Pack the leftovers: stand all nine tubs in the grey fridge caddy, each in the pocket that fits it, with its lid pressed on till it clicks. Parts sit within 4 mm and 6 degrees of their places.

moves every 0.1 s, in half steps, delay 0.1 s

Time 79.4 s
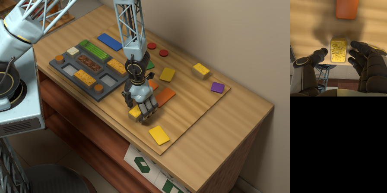C549 R497796490500600499575499434068t500453676i530544678m500544678r470544678e472614490

Rt500510500i500490500m500490500r500490500
Rt500512500i500489500m500489500r500489500
Rt500502500i500499500m500499500r500499500
Rt500504499i500498499m500498499r500498499
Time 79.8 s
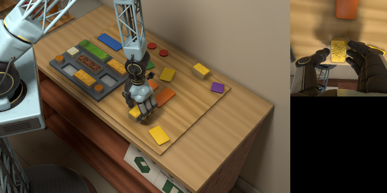C549 R497796490500600499575499434051t500462676i530535678m500535678r470535678e472614490

Rt500508498i500497499m500497499r500497499
Rt500510498i500495499m500495499r500495499
R500498500t500510498i500494499m500494499r500494499
R500496500
R500480500r500494499
R500452500
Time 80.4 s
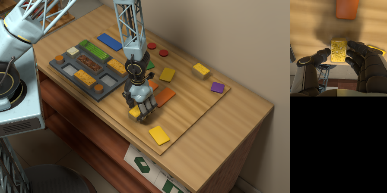C549 R497796490500600499575499434048t500464676i530534678m500534678r470535678e472614490

R497428501500498500500
R491416507500492500500
R484424520499482502500
R475440536499470502500
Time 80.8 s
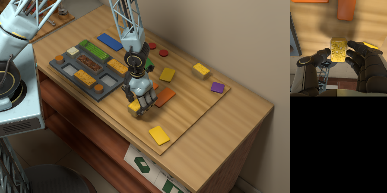C549 R496782491501600500577499437048t500464676i530534678m500534678r470534678e457601492

R459464556499454502500
R446484574500438500500
R436494592500422500500
R430498603500408500500
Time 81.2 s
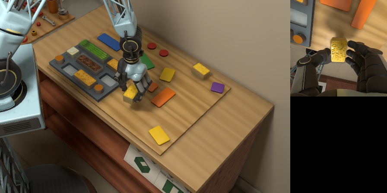C549 R487775503500600500595500467048t500464676i530534678m500534678r470534678e448597497

R427500606500402500500
R425500605500400500500
R426502601499406502500
R433504593499420502500
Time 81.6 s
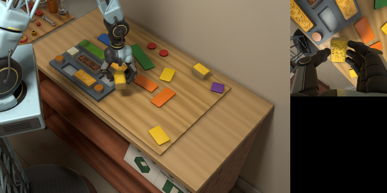C549 R472775524501600499594500535048t500464676i530534678m500534678r470534678e439597505

R446518574502438501500
R462534554502454501500
R475550534502470501500
R487558519500486500500
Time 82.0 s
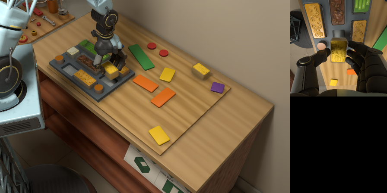C549 R462780538500600499571500570048t500464676i530534678m500534678r470534678e437602514

R495548507502496501500
R497526501
R501506498502500501500
hold
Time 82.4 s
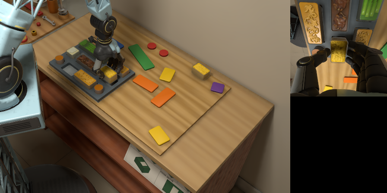C549 R461788540500600500568500573048t500464676i530534678m500534678r470534678e441607517

hold
hold
hold
hold
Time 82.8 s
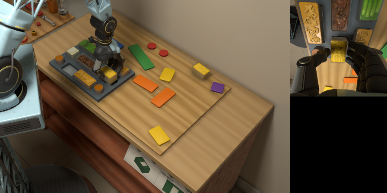C549 R461788540500600500568500573048t500464676i530534678m500534678r470534678e441607517

R501506498
R501512498498498499500
R501520498
R500526500
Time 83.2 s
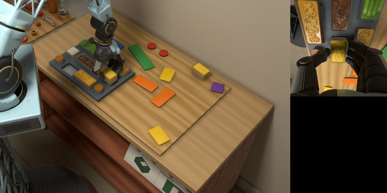C549 R461790540500600499568501574048t500464676i530534678m500534678r470534678e441609519

R501526498
R500520500
R500512500
R500504500
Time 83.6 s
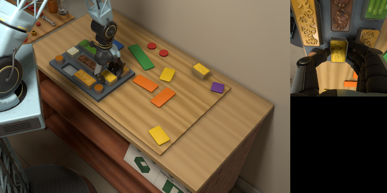C549 R461795540500600499568501573048t500464676i530534678m500534678r470534678e443613521

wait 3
Rt500505499i500497500m500497500r500497500
R500498500t500499500i500499500m500499500r500499500
Ri500501500m500501500r500501500
R500496500
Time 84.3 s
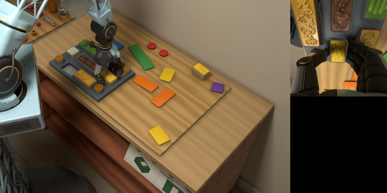C549 R461795540500600499568500573050t500462676i530535678m500535678r470535678e443613521

R500488500t500499500i500502500m500502500r500502500
R502476501i500502500
R510452501t500496500i500504500m500504500r500504500
R523434502500502500500t500496500
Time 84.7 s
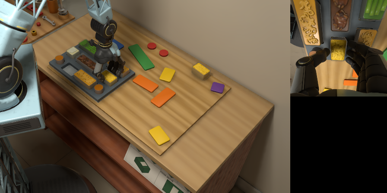C549 R462790540500600499568501573053t500460676i530537678m500537678r470537678e441609518

R551438505t500497500
R576458508
R605482514500502500500i500501500m500501500r500501500
R623494518500504500500e551524488
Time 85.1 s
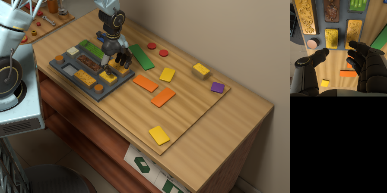C549 R476781541500600499569500573058t500458676i530539678m500539678r470539678e444604511

R634498518e558534493
R636500518500504500500e558538493
R636500516e560542492
R636500516501504498500e558546491
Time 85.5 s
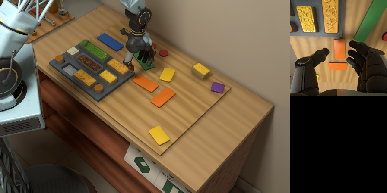C549 R503781545500600499571501571059t500458676i530540678m500540678r470540678e456612510

R636500518501504498500e558550493
R634500518503504499500e557554495
R634498518503504499500e557558495
R636498516501504498500
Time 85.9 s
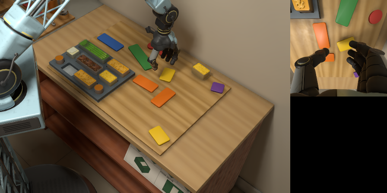C549 R527780548499600499572501569059t500458676i530540678m500540678r470540678e464620509

R636500518501504498500
R634502518501504498500
R632502517501504498500
R626506517
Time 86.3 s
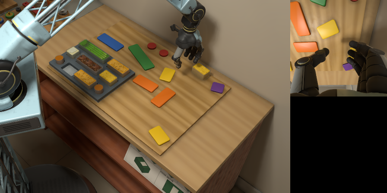C549 R557780552499600499574501567059t500458676i530540678m500540678r470540678e479640508

R599522514503502499500
R565536508
R530528504
R509510503
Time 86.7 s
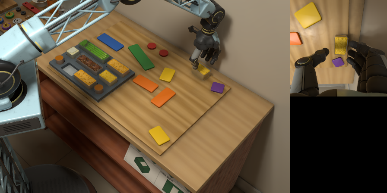C549 R572785554499600499575501566059t500458676i530540678m500540678r470540678e486654507

hold
hold
hold
hold
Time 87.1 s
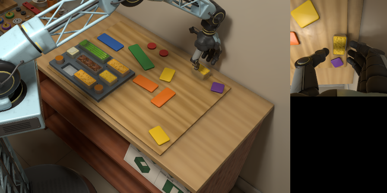C549 R573786554500600500575500566059t500458676i530540678m500540678r470540678e487656507

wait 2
R499518504t500498500i500502500m500502500r500502500
R499534508t500495500i500505500m500505500r500505500
R498546506
R501540503
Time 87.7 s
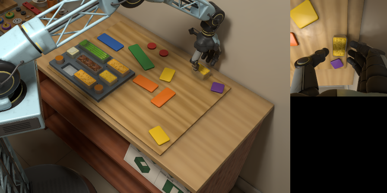C549 R572790555500600500575501566064t500456676i530542678m500542678r470542678e488660508

R500530500
R500524500
R500514500
hold
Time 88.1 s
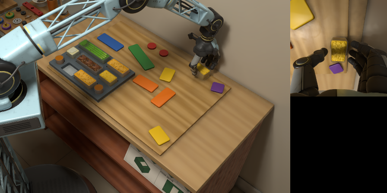C549 R573796556500600500575500566068t500453676i530544678m500544678r470544678e488663508

hold
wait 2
Rt500504500i500497500m500497500r500496500
Rt500507500i500493500m500493500r500493500
Rt500510500i500490500m500490500r500490500
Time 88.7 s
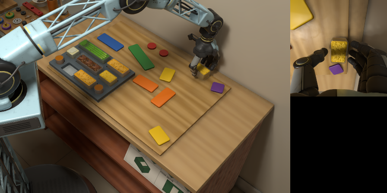C549 R573796556500600500575500566066t500455676i530543678m500543678r470543678e488664508

Rt500512500i500488500m500488500r500489500
Rt500503500i500499500m500499500r500499500
Rt500504499i500499500m500499500r500498500
Rt500508498i500498499m500498499r500497499
Rt500509498i500496499m500496499r500495499
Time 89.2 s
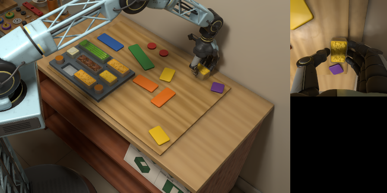C549 R573796556500600500575500566050t500463676i530536678m500536678r470536678e488664508

Rt500510498i500494499m500494499r500493499
R498496499i500494499
R498480499m500494499
R500452500
R496422501
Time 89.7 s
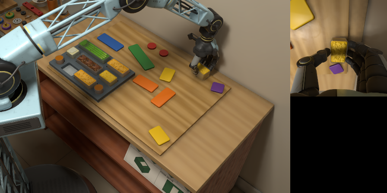C549 R572794556500600500575500566048t500464676i530535678m500535678r470534678e488663508

R483402500
R455410501
R421436502
R389470501
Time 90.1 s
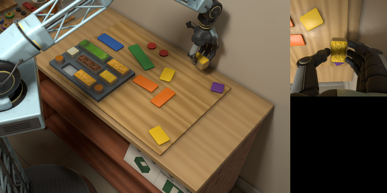C549 R564776556500600500575500566048t500464676i530535678m500535678r470534678e481642507

R374488502497498501500
R366496501
R366498501499498502500e434430519
R366500501499498502500e435436517
